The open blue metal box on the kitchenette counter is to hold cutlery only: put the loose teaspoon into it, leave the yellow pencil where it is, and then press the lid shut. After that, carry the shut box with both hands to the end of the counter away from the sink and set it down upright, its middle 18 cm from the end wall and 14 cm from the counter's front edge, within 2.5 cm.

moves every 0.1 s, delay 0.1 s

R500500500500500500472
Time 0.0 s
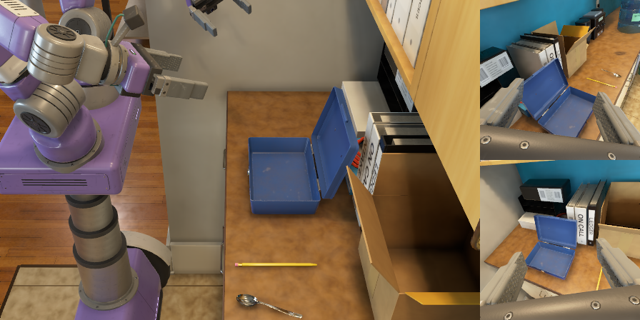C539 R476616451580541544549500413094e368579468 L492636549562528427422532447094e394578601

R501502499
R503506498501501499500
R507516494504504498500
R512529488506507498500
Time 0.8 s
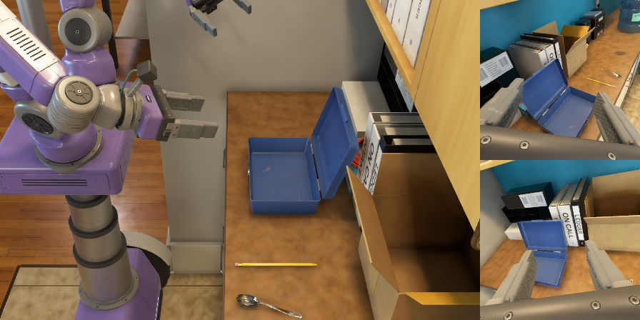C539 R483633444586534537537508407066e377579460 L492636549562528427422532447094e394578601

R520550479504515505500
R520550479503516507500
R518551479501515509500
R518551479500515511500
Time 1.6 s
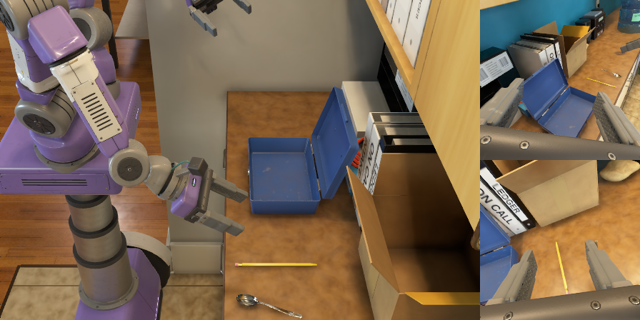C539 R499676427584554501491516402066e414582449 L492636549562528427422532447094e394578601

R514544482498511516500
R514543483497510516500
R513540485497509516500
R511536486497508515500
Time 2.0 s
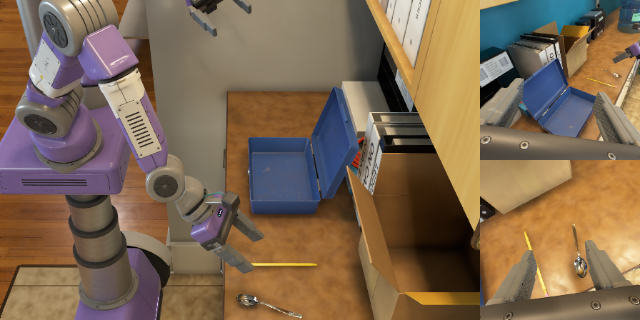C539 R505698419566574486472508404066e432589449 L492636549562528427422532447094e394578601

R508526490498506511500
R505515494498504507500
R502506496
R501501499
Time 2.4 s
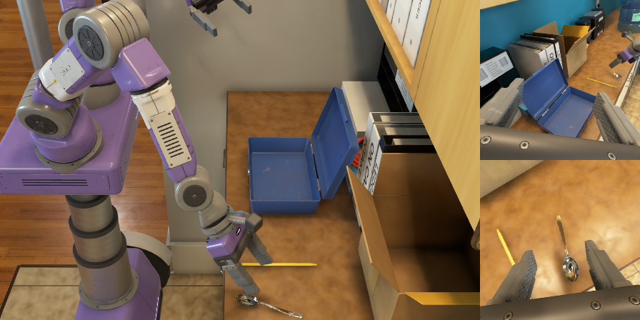C539 R508708415553582479464500407066e444596451 L492636549562528427422532447094e394578601

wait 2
R500500500500500500474
R501502500
R503506499500499500500
R507513496500498500500
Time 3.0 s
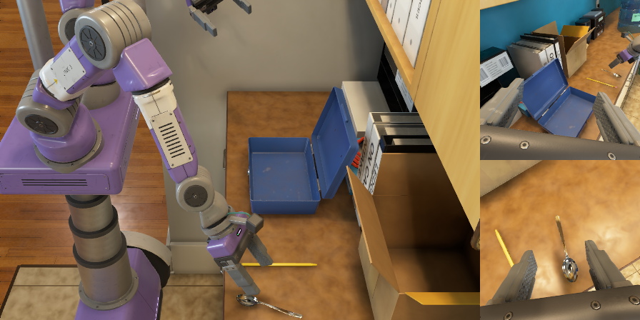C539 R508708415553582479464500407061e445597451 L492636549562528427422532447094e394578601

R510520494500497500500
R512525494500496500500
R512526494500496500500
R511522495
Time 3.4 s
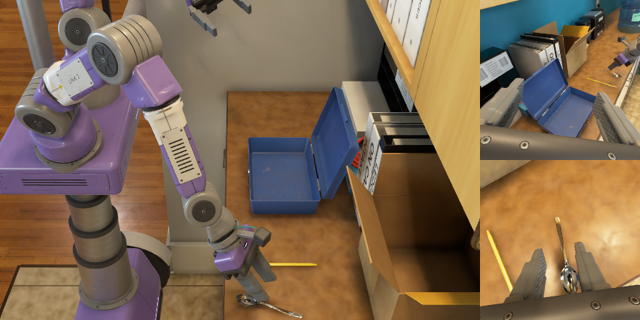C539 R512716413554582481468500405040e450604448 L492636549562528427422532447094e394578601

R510518495500499500500
R508514497500499500500
R506510498500499500478
R504506499
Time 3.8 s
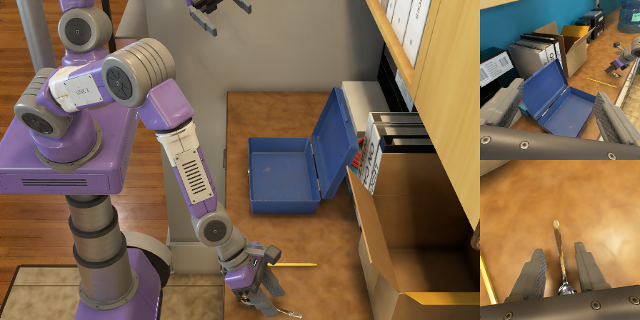C539 R516724411554582483470500405040e455612445 L492636549562528427422532447094e394578601

R502503499
hold
hold
R500500500
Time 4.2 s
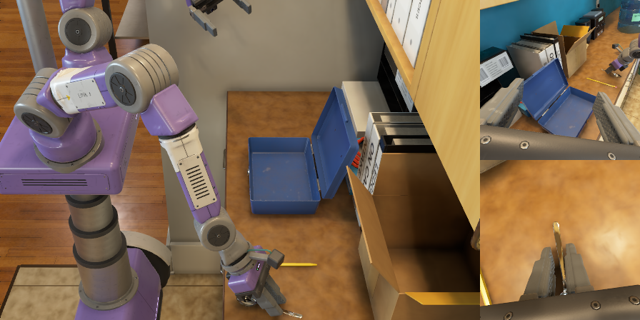C539 R518726410555582483471500404018e455614445 L492636549562528427422532447094e394578601

R500500500500500500482
hold
hold
hold
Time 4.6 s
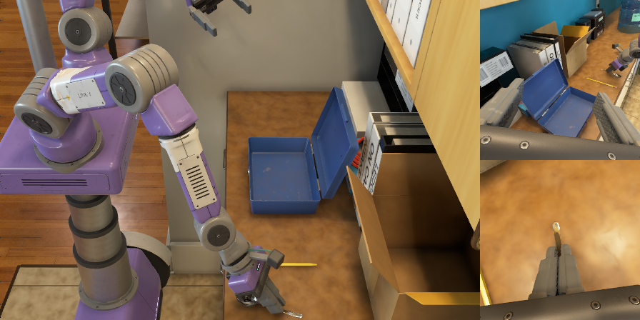C539 R518726410555582483471500404006e455614445 L492636549562528427422532447094e394578601

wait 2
R500497500500499500500
R501493501500497500500
R501484505500493500500
R501476510501490500500
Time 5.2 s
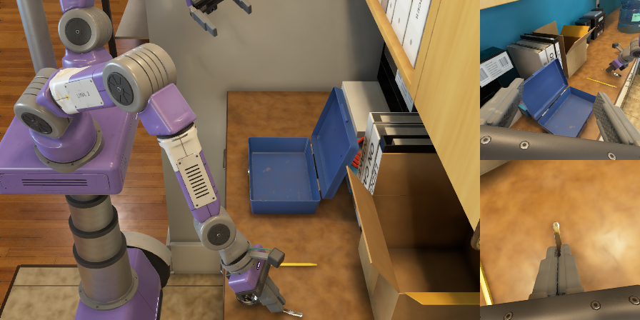C539 R518724411555582484473500404006e454613444 L492636549562528427422532447094e394578601

R501473515501489500500
R502474518500489500500
R503476522500489500500
R504476531500488500500
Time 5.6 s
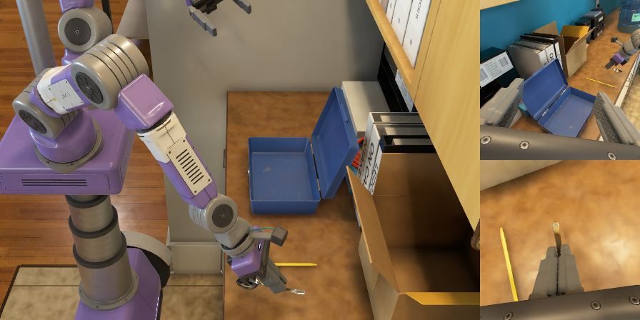C539 R519714416557582493488500401006e443606438 L492635549562528427422532447094e394578601

R504477541500485500500
R505484547500484500500
R505493551500484500500
R506498553500484500500
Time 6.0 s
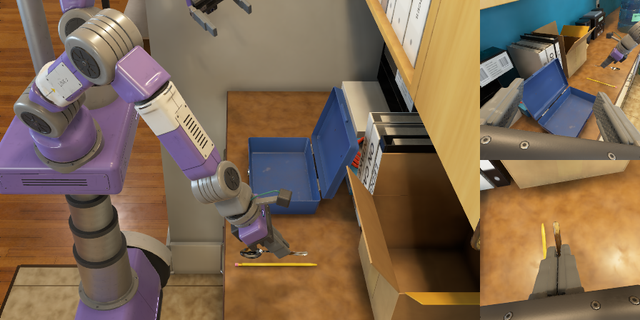C539 R520705433557582505508500400006e442599445 L492636549562528427422532447094e394578601

R506500554500484500500
R505501554500485501500
R505500554500485500500
R505500554501484500500
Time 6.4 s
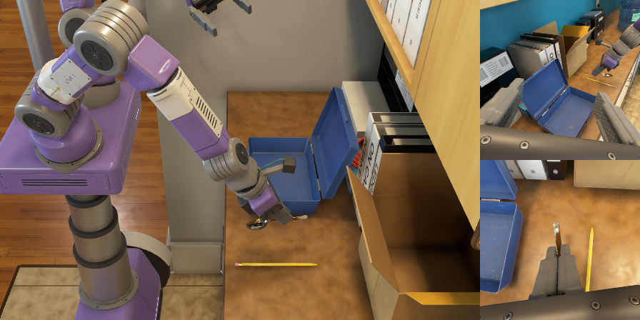C539 R523704455554582518531500405006e445597450 L492636549562528427422532447094e394578601

R505501554501484500500
R505501553500484500500
R505501554500484500500
R505503553500484500500
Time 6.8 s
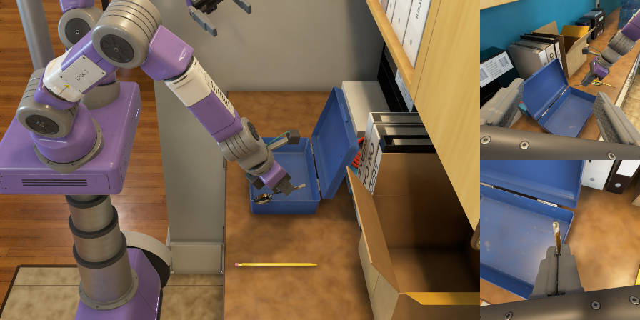C539 R525704479549582530553500415006e450598458 L492636549562528427422532447094e394578601

R505506552500485500500
R504508548500486500500
R503509543500487500500
R502507530500491500500
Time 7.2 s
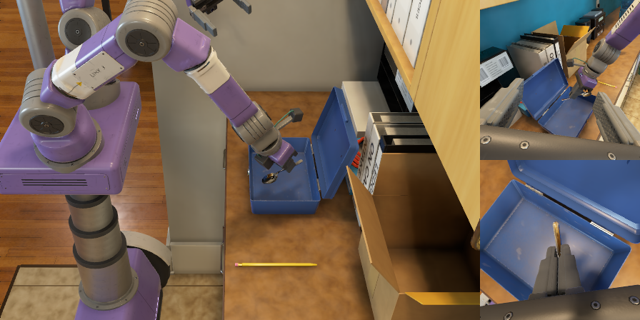C539 R527707501540582540570500429006e457601468 L492636549562528427422532447094e394578601

R502504516500495500500
R501501506
hold
R500500500
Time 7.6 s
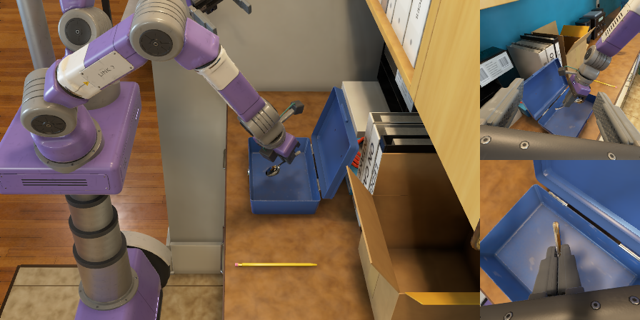C539 R528709510536582544577500436006e460603472 L492636549562528427422532447094e394578601

hold
hold
R500502500
R500505499
R500513499
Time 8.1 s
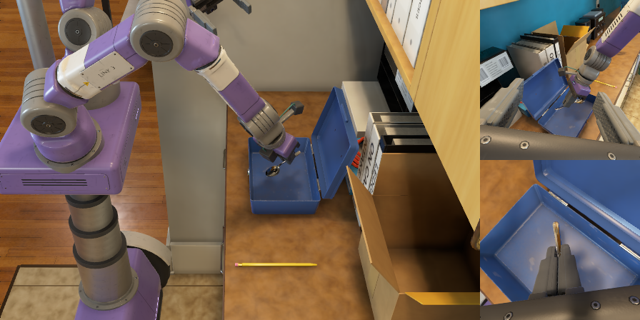C539 R528710510536582544577500436006e460604472 L492636549562528427422532447094e394578601

R500521499
R500526499
R500525499
R499521499
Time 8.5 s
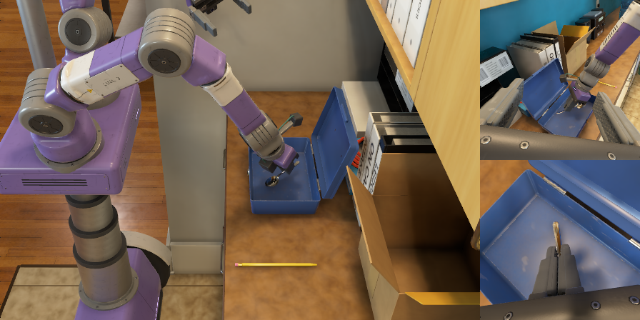C539 R528719510536582544577500436006e464610469 L492636549562528427422532447094e394578601

R499515500
R500509500
R500505500500499500524
hold
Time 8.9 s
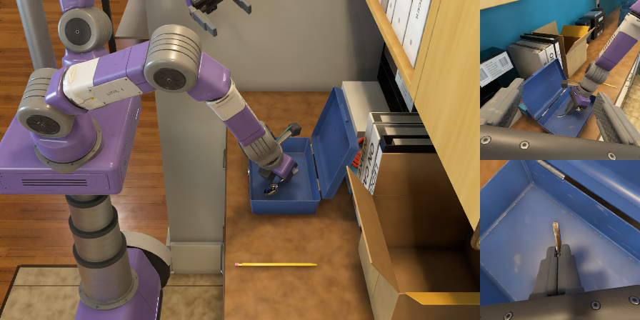C539 R528725509536582544577500436006e466616465 L492636549562528427422532447094e394578601

hold
hold
hold
hold
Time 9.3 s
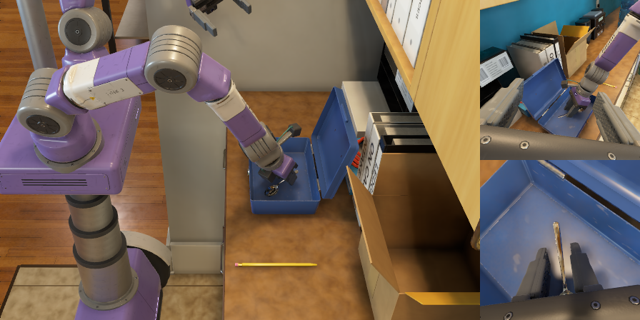C539 R528725509536582544577500437030e467616465 L492636549562528427422532447094e394578601

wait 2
R500497500499500499500
R500493500498498498500
R500484499495495497500
R501474499492493496540
R501465500490491494540
